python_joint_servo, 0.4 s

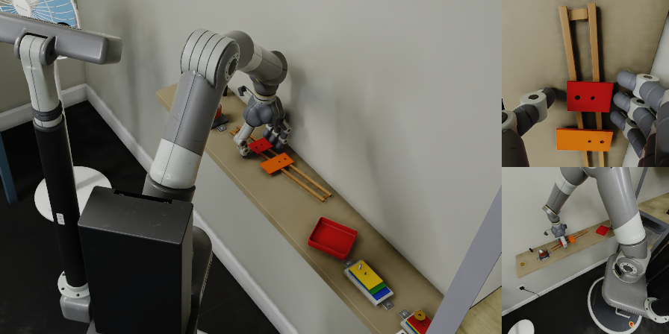R joints 19 24 2 109 -16 55 12, 546 -160 903, 1 -1 -100, 72 -69 1, 77, tips 0 -52 176, 30 49 178, 0 49 178, -30 49 178. Torso joints 690. Base. Camera -862 -267 2268, 69 6 -72, 17 -98 8
arm.servo_j([0.338, 0.411, 0.028, 1.897, -0.277, 0.960, 0.208])
arm.gripper.move(0.077)
arm.move_thumb(0.000, -0.052, 0.176)
arm.move_index(0.030, 0.049, 0.178)
arm.move_middle(0.000, 0.049, 0.178)
arm.move_ring(-0.030, 0.049, 0.178)
torso.move(0.690)
base.move(0.000, 0.000, 0.000)

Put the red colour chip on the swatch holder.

arm.servo_j([0.337, 0.411, 0.026, 1.898, -0.276, 0.958, 0.215])
arm.gripper.move(0.043)
arm.move_thumb(0.000, -0.040, 0.176)
arm.move_index(0.030, 0.037, 0.178)
arm.move_middle(0.000, 0.037, 0.178)
arm.move_ring(-0.030, 0.036, 0.178)
